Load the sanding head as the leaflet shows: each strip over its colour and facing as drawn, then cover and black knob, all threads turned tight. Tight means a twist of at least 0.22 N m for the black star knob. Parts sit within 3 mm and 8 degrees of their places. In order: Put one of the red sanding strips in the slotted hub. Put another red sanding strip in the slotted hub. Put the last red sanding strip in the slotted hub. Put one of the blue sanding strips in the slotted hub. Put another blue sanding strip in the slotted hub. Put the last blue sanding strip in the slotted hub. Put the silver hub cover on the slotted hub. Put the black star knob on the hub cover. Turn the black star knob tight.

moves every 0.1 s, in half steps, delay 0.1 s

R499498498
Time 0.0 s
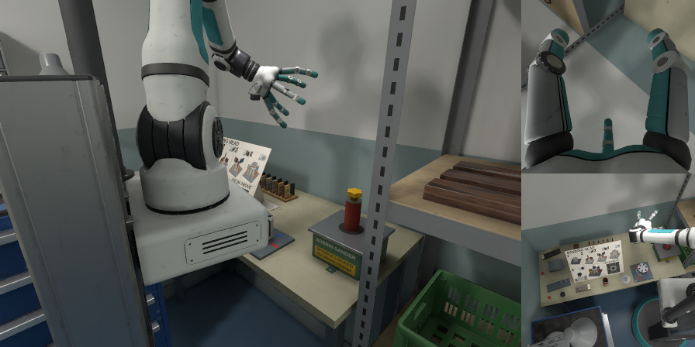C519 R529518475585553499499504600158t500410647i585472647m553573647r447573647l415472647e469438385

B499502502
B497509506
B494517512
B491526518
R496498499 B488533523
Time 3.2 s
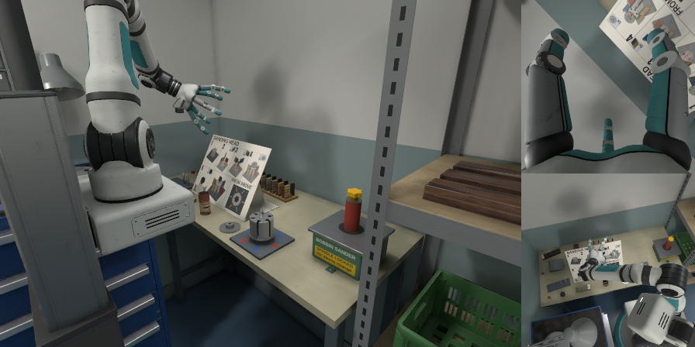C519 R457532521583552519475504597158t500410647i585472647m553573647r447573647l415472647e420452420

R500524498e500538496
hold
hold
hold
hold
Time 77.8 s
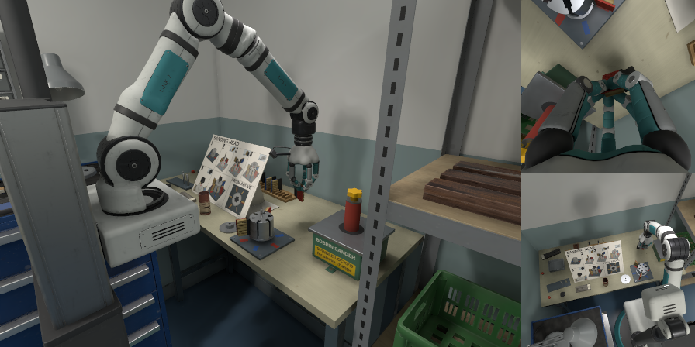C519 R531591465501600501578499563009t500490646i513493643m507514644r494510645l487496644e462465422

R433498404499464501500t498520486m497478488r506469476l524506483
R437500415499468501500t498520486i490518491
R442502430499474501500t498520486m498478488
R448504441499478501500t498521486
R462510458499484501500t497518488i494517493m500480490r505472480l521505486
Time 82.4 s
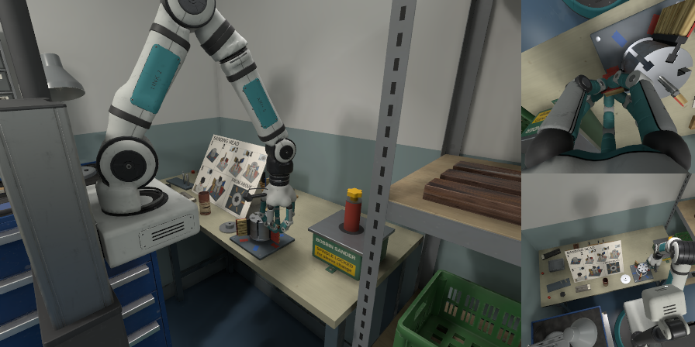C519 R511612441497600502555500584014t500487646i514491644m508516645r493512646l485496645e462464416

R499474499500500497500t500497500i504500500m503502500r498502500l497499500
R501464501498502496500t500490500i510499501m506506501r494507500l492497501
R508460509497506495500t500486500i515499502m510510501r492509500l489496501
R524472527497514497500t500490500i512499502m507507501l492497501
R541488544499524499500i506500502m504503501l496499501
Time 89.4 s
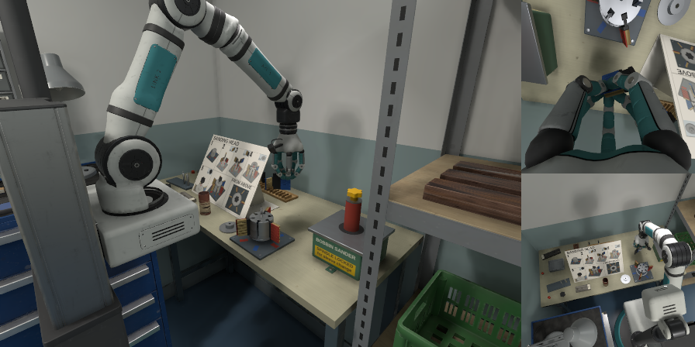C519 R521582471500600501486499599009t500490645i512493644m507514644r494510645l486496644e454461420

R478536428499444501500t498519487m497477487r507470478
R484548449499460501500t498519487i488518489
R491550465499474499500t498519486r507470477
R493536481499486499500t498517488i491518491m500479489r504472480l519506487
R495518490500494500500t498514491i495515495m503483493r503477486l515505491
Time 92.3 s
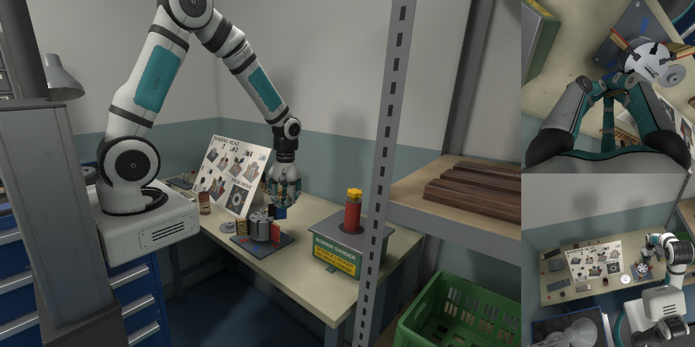C519 R517603458497600498455500589010t500490645i513493644m507515645r494511645l486495645e461465422

R497544497t497515490
R499538499t497515490
R500526497t497515490
R500514497t497515490
Rt497515490
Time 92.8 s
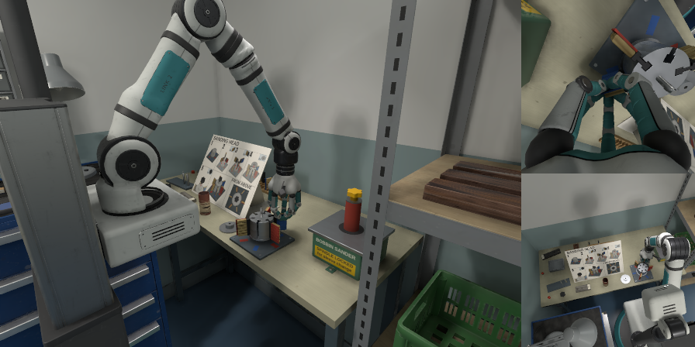C519 R517611458497600498455500589010t500490645i513493644m507515645r494511645l486495645e466468425

Rt497516489i493516493m503480491r504475484l516506489
Rt497515490i494515494m503482492r503476485l515505491
Rt497515490
Rt498511492i494508495m498488494r506483489l511504493
Rt499504498i498504499m501495499r501493497l504501498
R500500497t500499500i501500500m501500500r499500500l500500499
Rm501500500r499500500l499500500
R500496497i501501500m501500500r499500500
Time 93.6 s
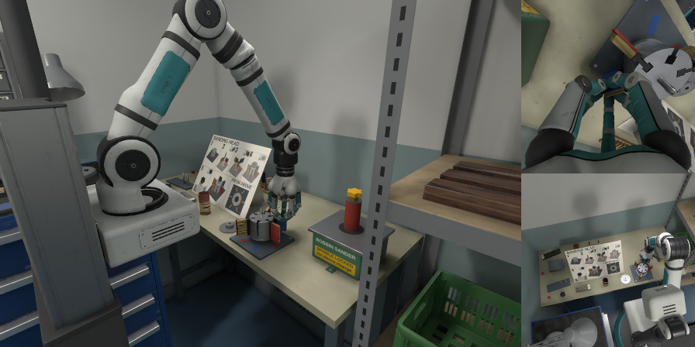C519 R517612458497600498455500589014t500488646i514492645m507516645r493512646l484495645e467469425

R499486499t500500499i501501500m501500500r499500500l499500500
R499474499501500499500t500497500i503500500m503502500r498502499l497499500
R501464501501502496500t500490500i509499500m507505500r494506499l493498500
R507460504502508494500t500486501i514499501m511509501r492509500l490497502
R524472518503520497500t500490501i511499502m508507501r494507501
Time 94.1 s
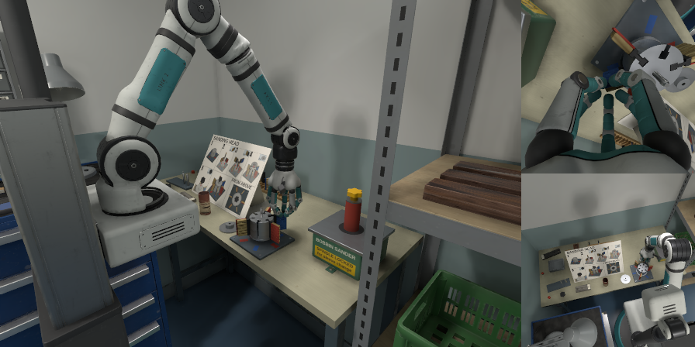C519 R518605459500600499457500590029t500479646i522491645m514521645r488517645l478493645e462465423

R542488534501532499500i505500501m504503501l496498501
R564498557500550500500i500501501m500499501
R578498574500564500500i498501500
R584498590500574500500m498498500
R583498600501578499500m498498500l500501500
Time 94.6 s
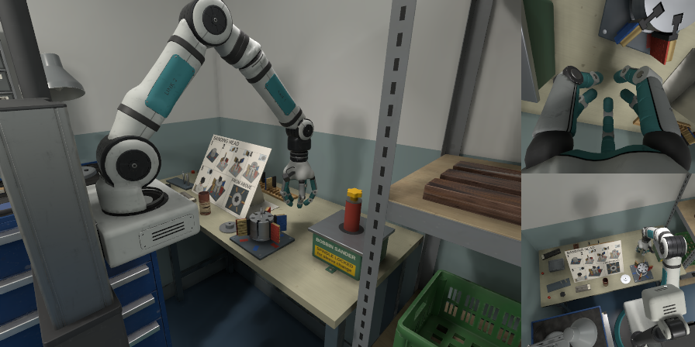C519 R535604476500600499505501600038t500474647i526492646m517523647r485521646l474491646e472474432

R575498609501580499500i499500500
R563498617501580499500
R543498623501580499500
R521498628501580499500
R492498629501580499500
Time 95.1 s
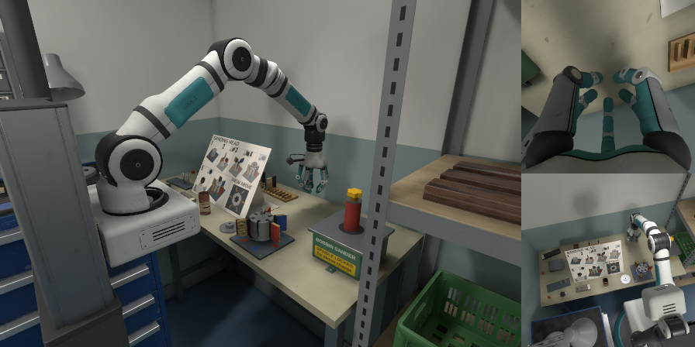C519 R550604508500600499571501571037t500474647i525492646m515522647r485521646l474492646e481494448

R465498627503582500500
R441496618504582498500
R423498608501580499500
R411498595501578499500
R406498582503576500500
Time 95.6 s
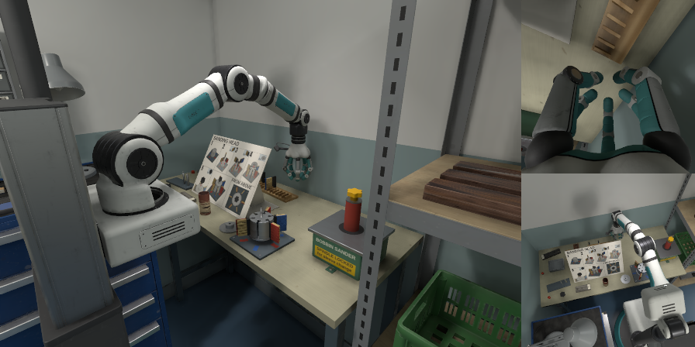C519 R534604539500600499600500504037t500474647i525492646m515522647r485521646l474492646e475506463

R405496568503572500500
R413498556501564501500
R426498544500552500500
R441500533500542500500
R457504521501530501500
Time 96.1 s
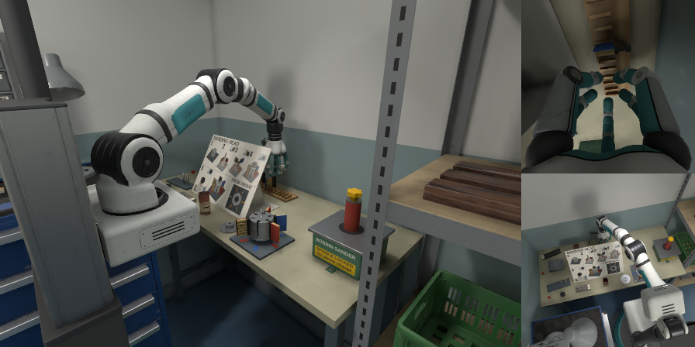C519 R513604554500600499588499452037t500474647i525492646m515522647r485521646l474492646e465507470

R471508512501520501500
R485508505
R493504502500504500500
hold
R498498496
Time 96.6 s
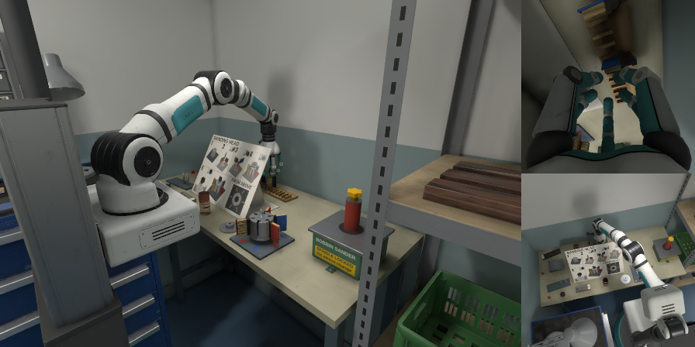C519 R508606556500600499583500444037t500474647i525492646m515522647r485521646l474492646e464508471

hold
hold
hold
R498502506
R494510516
R493520520
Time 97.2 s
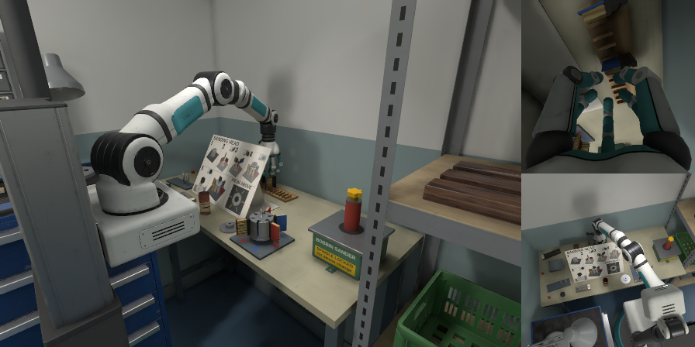C519 R508607558500600499583500444037t500474647i525492646m515522647r485521646l474492646e464510472

R494526519
R496532510
R499534501t500502500m499498500r500499501
R500526497503502500500t500505500i496501501m497496500r502497501l504501501
R500512497m497495500r503496500
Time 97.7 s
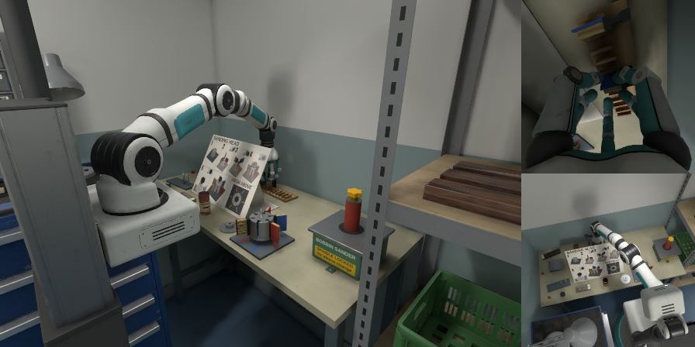C519 R507615561500600500582500443034t500476647i524492647m514520647r485520647l475492646e464517475

Rt500505500i495502500m497495500r504495500l505501500
Rt500505500i494502500m497495500r504495500l506501500
Rt500505500i499501500m499499500r503495500l506502500
Rt500505500i500501499m500500499r504495499l505502500
Rt500505500r504495499l501500499
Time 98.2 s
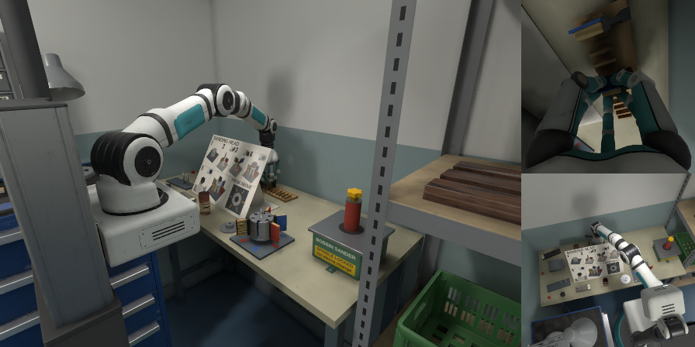C519 R507616561500600500582500443020t500484647i521493647m512517647r490513647l482494648e464517475

Rt500505500r503495500l500500499
Rt500505500r503496500
Rt500504498i494502498m497495498r503496497l506502498
Rt500511493i483506491m490485491r510486489l517506491
Rt500518487i475509484m484477483r515478480l526508483
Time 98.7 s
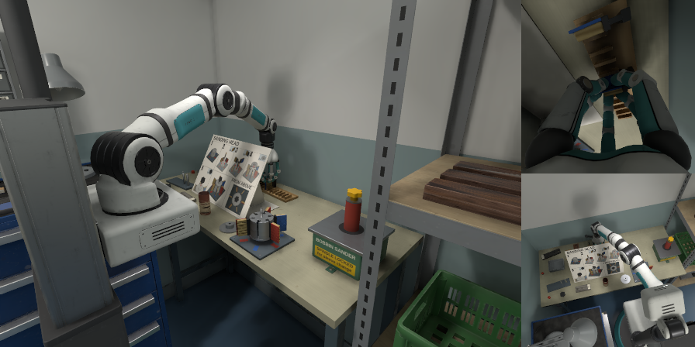C519 R507616561500600500582500443012t500488646i517493645m509516646r494511647l485495646e464517475

R500496497t500519486i476510483m486477482r515475477l526508481
R500486497i483511487m489479484l524507482
R500472497t500513492i492510494m494485491r508481486l517504489
R501454493t500512493i493510495m495486492r507481487l516504490
R505442488t500513492i493511495
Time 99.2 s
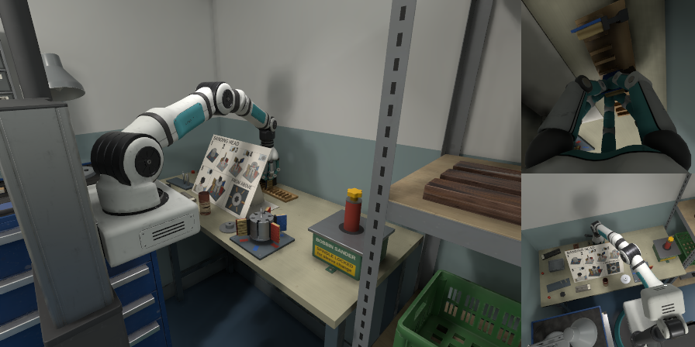C519 R507611561500600500582500443010t500489645i512492643m507514644r495511646l487496645e464514474

R514450478r508480486
R523468465
R536478447i493512494m496485492r507479486
R547478432
R555476420i493513494r506478485
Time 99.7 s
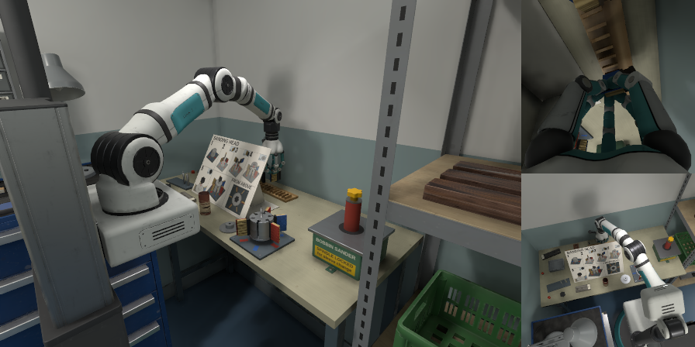C519 R515602550500600501582500443010t500489645i513492644m507514645r495510646l487496645e466503467

R558474413499498499500
R559470408i494514494
R555466404500498500500
R549466402499496501500t499514491i493515493m496483491r506476484l517505489
R545472398499494501500t499514491
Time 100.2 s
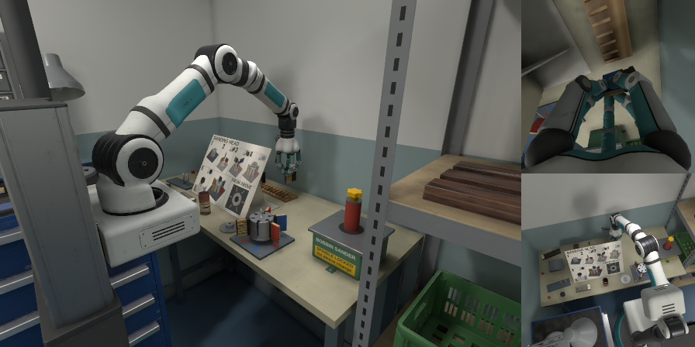C519 R530595526500600500583500445010t500489645i513492644m507514645r495510646l487496645e471489454

R544478387500492500500t499515490i492516493m495482490r507475482l519505488
R539482374499488499500t499516489i491517492m495481489r507473481l520506487
R527484369499486499500t499516489
R512488372500486500500t499518487i489518489m493479486r508472478l522507484
R494492377500484500500t499519487i488519489m493478485r509471477l524507483
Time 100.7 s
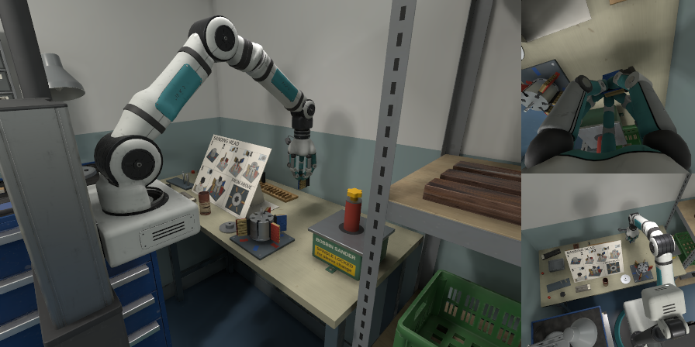C519 R538591494500600501589500454009t500489645i513493644m507514644r495510645l487496645e470476437

R479496382497482500500t499519487r508470477
R460498382497480500500t499518487i488520489
R445498384499478501500t499518487
R429498387500478500500t499519487i489520489m494477486
R418498393499478499500t499519487
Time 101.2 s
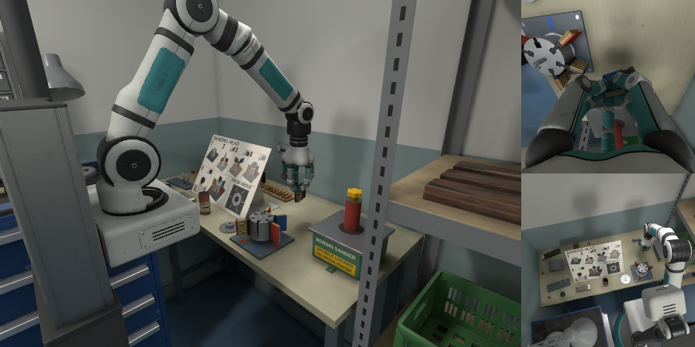C519 R526591463500600501596500472009t500489645i513493644m507514644r494510645l487496645e459463420

R409498404497478500500t498519487i489521489r507469476
R404498415499478501500t498519487m495477486l523508483
R406498428499480501500t498519487
R411500440499482501500t498519487
R425506455499486501500t498519487
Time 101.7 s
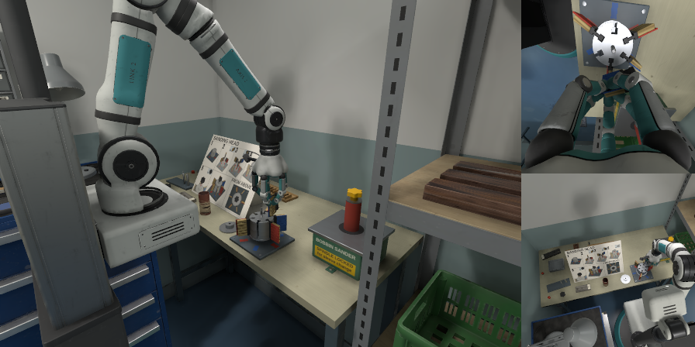C519 R502590442500600500600500491009t500489645i513493644m506514644r494510645l487496645e439455407

R443514468499490501500t498519487r507468476
R465516480499494501500t498519487m496476486
R482516490t498519487r506468475
Rt498519487
Rt498519487
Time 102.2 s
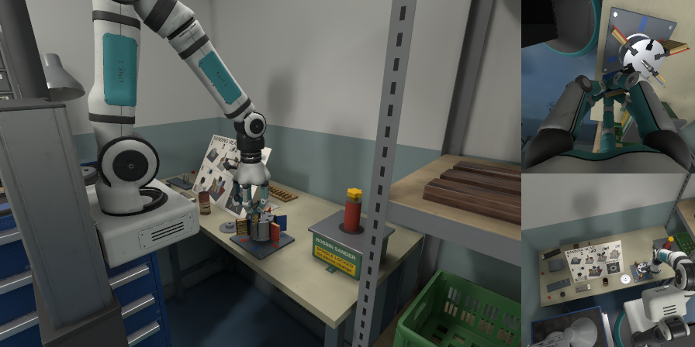C519 R493594437500600500600500496009t500489645i513493644m506514644r494510645l487496645e435455404

Rt498519487m497476486
Rt498519487r507468475
Rt498519487
Rt497519487
Rt497519487
Rt497519487m498476486
R500500500t497519487
R500502500t497519486m498475486
Rt497519486
Rt497519486
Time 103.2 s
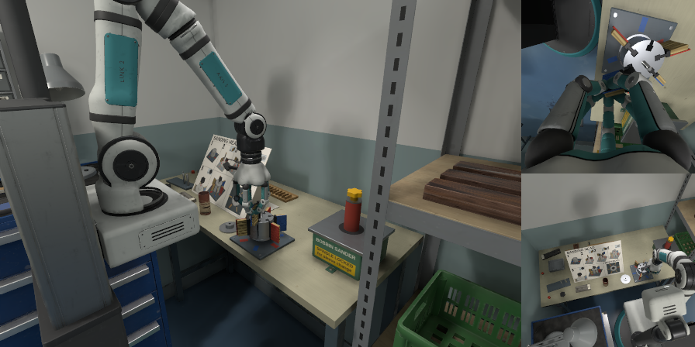C519 R493594438500600500600500496009t500489645i513493644m507514644r494510645l487496645e435455405

Rt497519487
Rt497519487m499475486
R500500497501498499500t497519487l523509483
R500504497503498500500t497519486
R500506497t497519486
R500508497t497519486
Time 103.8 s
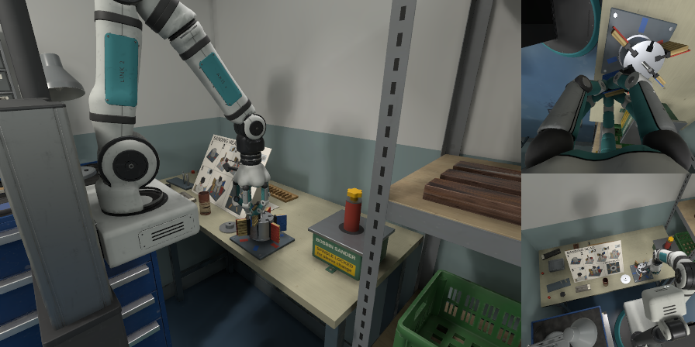C519 R493595438500600501600500497009t500489645i513493644m507514644r494510645l487496645e436455405

R500508497t497519486m500475486
R500508497t497519486
R500508497t496519486m500474486l524509482
R500508497t496519486
R500506500t496519486
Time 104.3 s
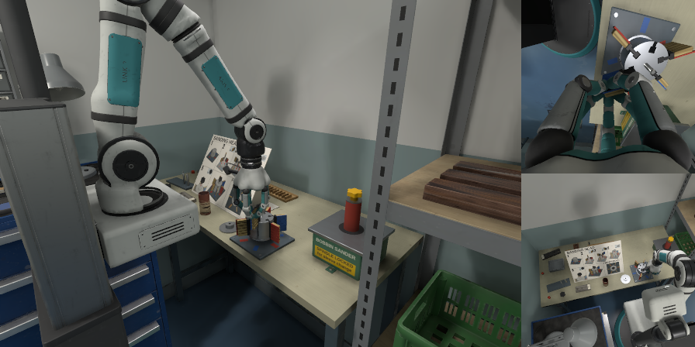C519 R493598437500600501600500497009t500489645i513493644m507514644r494510645l487496645e438455406

Rt496519486
R500500497t496519486
Rt496519486m501474486
Rt496519486
R500504500t496519486
R499514499t496519486
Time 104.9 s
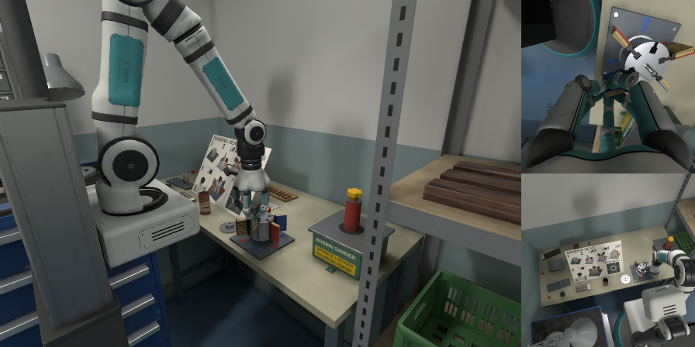C519 R493598437500600501600500497009t500489645i513493644m507514644r494510645l487496645e439455407

R500528497t496520486
R500540497t496520487
R501544499t496520487
R500542500t496520486
R499532499t496520486
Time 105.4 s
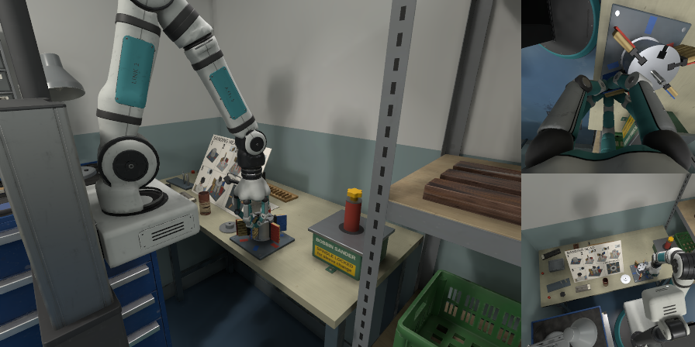C519 R493608437500600501600500497009t500489645i513493644m507514644r494510645l487496645e449458412

R500520497t496520486
R500508497t495520486
Rt495520486
Rt495520486
Rt495520486
Rt495520486
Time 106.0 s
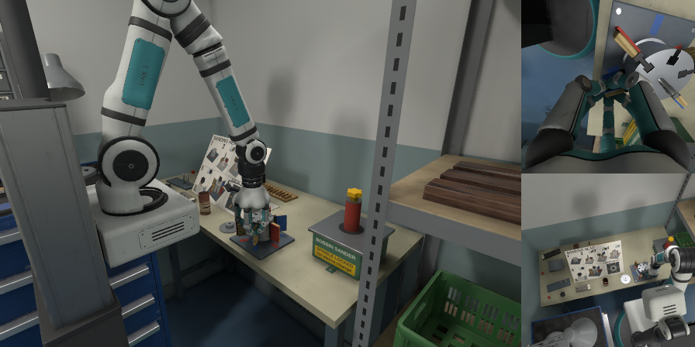C519 R493612437500600501600500497009t500489645i513493644m507514644r494510645l487496645e451459414

R499500499t498511494i494511495m500486494r505482489l513505492
R499502499t500499500i499500500m500499500r500499500l501500500
Ri501500500m501500500r499500500l499500500
R500498497m501500500r499500500
R501490499t500500499i501501499m501500499r500500499l500500499
R501478499t500499499i501501500m501500499r500500499l499500499
R499454501499498501500t500495500i505500500m504503500r497503499l495499500
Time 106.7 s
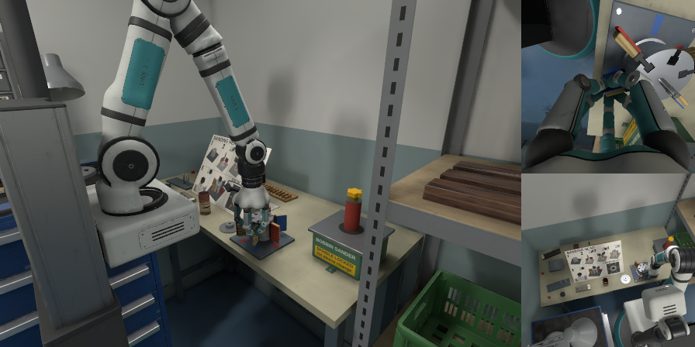C519 R493611437500600501600500497014t500487645i514491644m508516645r493512646l485495645e449458413

R498424506497496503500t500488501i513499502m509508501r492509500l489497501
R500404521496486504500t500488501i516499502m511510501r491510500
R500402540495472506500i510499502m507506501r494507501l494498501
R500402569495454506500i503500501m502501501l498499501
R500398599495436506500i498501501m499498501
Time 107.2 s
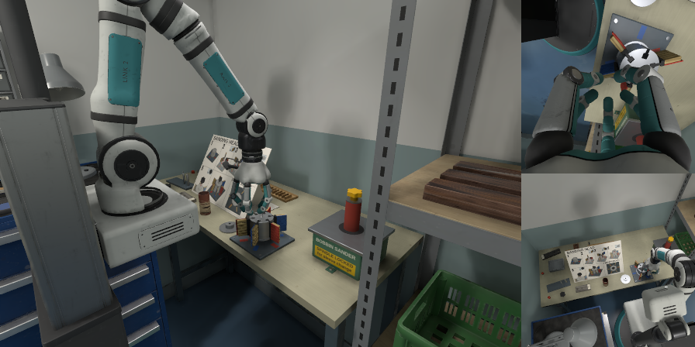C519 R492589444497600497599503511039t500474646i529490646m518525646r485521646l475493646e434454405

R498394621493422505500i497501500m498497500
R497392633493414505500i497501500m498497500
R496392641495410503500i498501500
R496394641493408502500
R495406642494408500500
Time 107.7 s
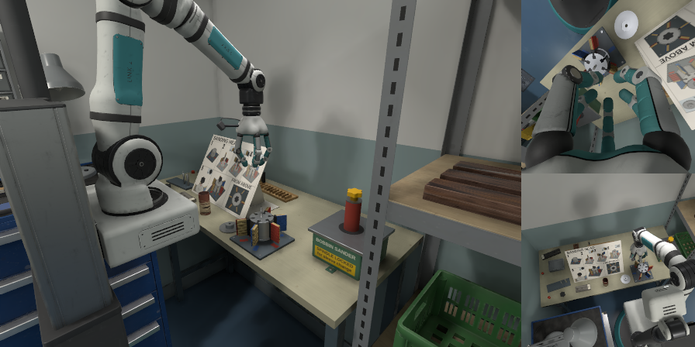C519 R492561477500599489565508575037t500473646i526492647m516521646r485521646l475492646e436456413

R496424641497408500500
R494450636497410500500
R495474629499414499500
R495492624500418500500
R498500621501418501500
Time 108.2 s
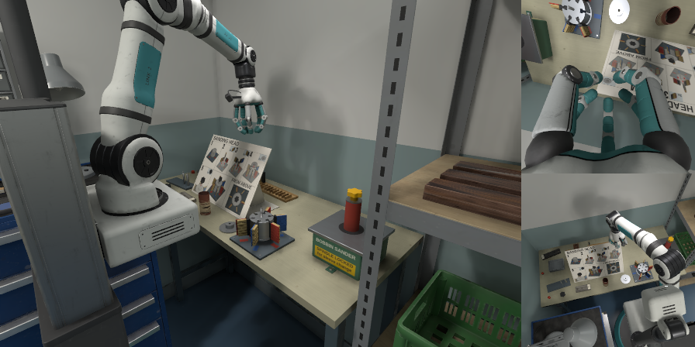C519 R491546513510599489491512599037t500473646i525492647m515521646r485521646l475492646e442462433

R497510615501422501500
R497522609503426500500
R497536604503430500500
R498550602503432500500
R498560597503434500500
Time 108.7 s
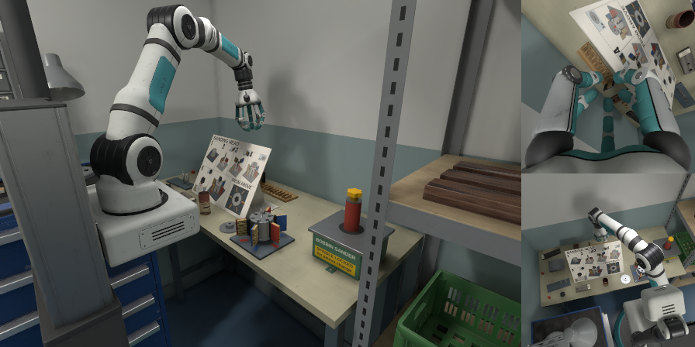C519 R491552543513599497431512571037t500473646i525492647m515521646r485521646l475492646e446475453

R498562587503440500500
R499566577503446500500
R498572575503450500500
R499576571501452499500
R498578562501456499500
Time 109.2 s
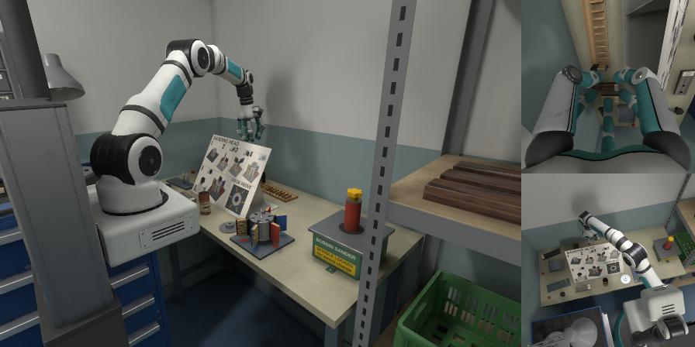C519 R490569566513599504405511528037t500473646i525492647m515521646r485521646l475492646e450494469

R499580552503464500500
R500584543503470500500
R499586531503478500500
R498588520503486500500
R499580510503492500500
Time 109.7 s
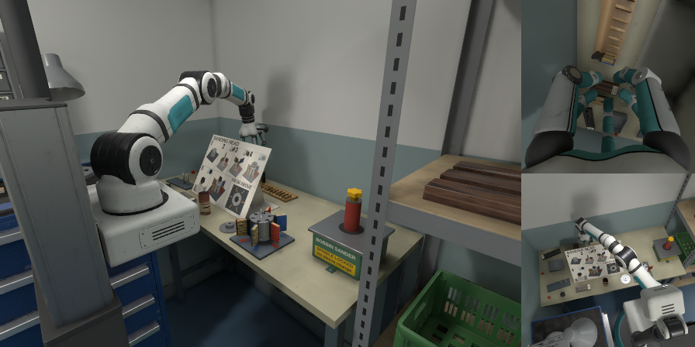C519 R490591579511599508401511500037t500473646i525492647m515521646r485521646l475492646e452512478

R499570501
R500552497500498500500
R501530496
R500510497
hold
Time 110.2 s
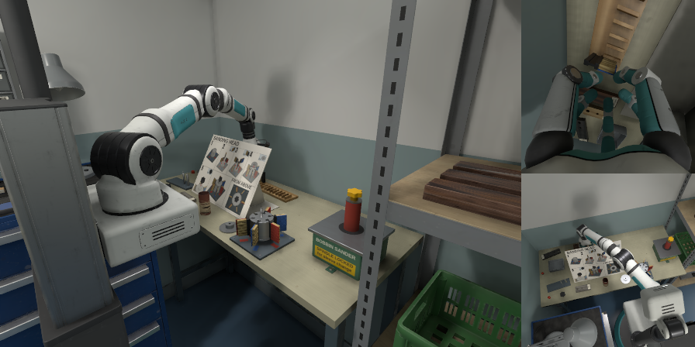C519 R490606580511599508401511497037t500473646i525492647m515521646r485521646l475492646e452518480

hold
R500498497
hold
hold
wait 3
R500494494
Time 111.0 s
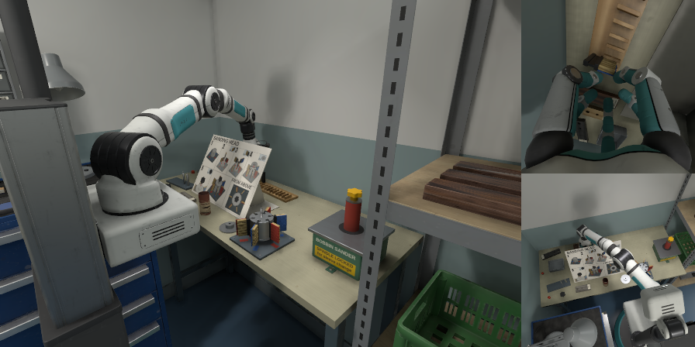C519 R490606580511599508401511497037t500473646i525492647m515521646r485521646l475492646e452518480

hold
hold
hold
R507504493
R513510488
R519516485500502500500
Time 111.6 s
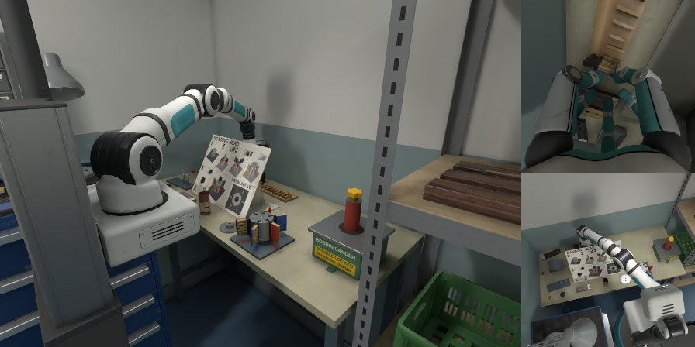C519 R491607579511599508401511497037t500473646i525492647m515521646r485521646l475492646e453517480

R518524486
R511532491
R504536496t500501500i498501500m499499500r500499500l501500500
R500524497t500504500i495502500m497496500r502497500l505501500
R500512497
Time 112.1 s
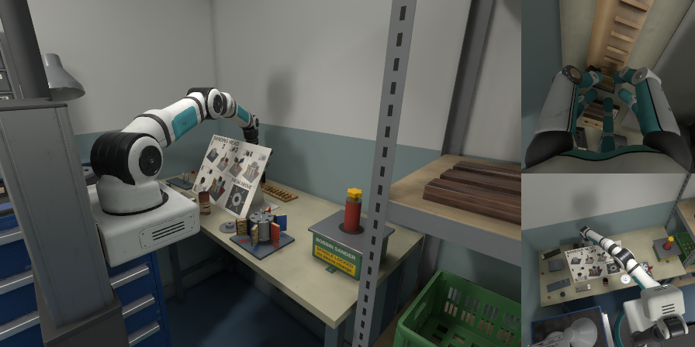C519 R494615577511599508401511498036t500474646i524492647m515521646r485521646l475492646e454521480

R500502497t500504500i495502500m497496500r503497500l505501500
Rt500504500i495502500m497496500r503496500l505502500
Rt500500501i495501500m497496500l501500500
Rt500498500i494501500m497496500r503496500l500499500
Ri494502500m500500499r503496500
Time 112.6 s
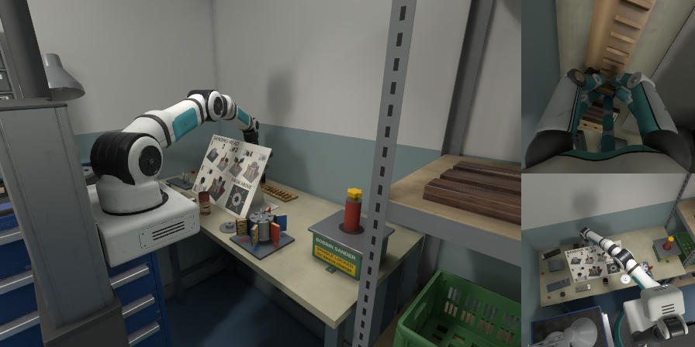C519 R494616577511599508401511498025t500478647i517495647m511515647r488516646l479494647e455522480

Ri494502499r503496500
Ri494502499r503496500
Ri494502499r503496500
Ri499500499r503496499
Rt500507497i489504493m494492496r506491494l512504494
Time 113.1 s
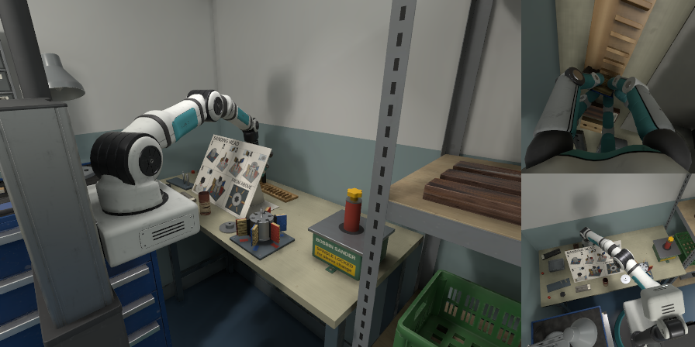C519 R494616577511599508401511498023t500476646i511496648m511516646r492512647l478493647e455522480

Rt500515493i479507485m488483489r512483486l522507487
R500496497t500520489i471510477m484478482r517477478l528509481
R498484496i472512477m487483485r518479479l524503484
R500466494t500514492i474515478m489486487l524500486
R504434493501502501500t500511493i479514482m491489490r516484484l521498488
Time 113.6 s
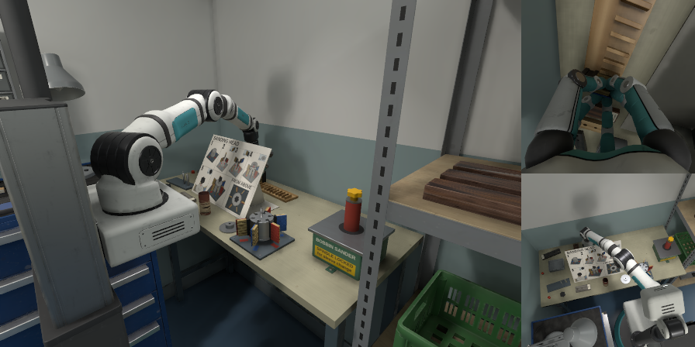C519 R494614577511599508401511498010t500483644i508493646m507509642r492508645l484499644e454519480

R511406488501504501500t500507496i483513487m493493494r513488489l516496492
R527392473500512500500t500508495i482514485m492492493r515487487l518495491
R545390455499520501500i480515484r516485486
R568390432499530501500t500509495l518494491
R584390414499538501500t500511494i478516481m490489491r518484483l521495489
